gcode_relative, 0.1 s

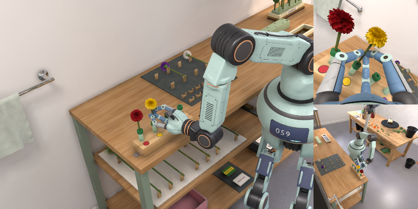R 296 -460 136, -13 -99 -2, -99 13 2, 4, tips 0 -13 146, 5 5 146, -8 5 146. Base. Camera 1223 197 1001, -67 -46 -59, -51 86 -10

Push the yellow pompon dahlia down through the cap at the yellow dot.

G91 G1 X-0.1 Y0.1 Z-2.6 A0.0 B0.0 C0.0 S0.0
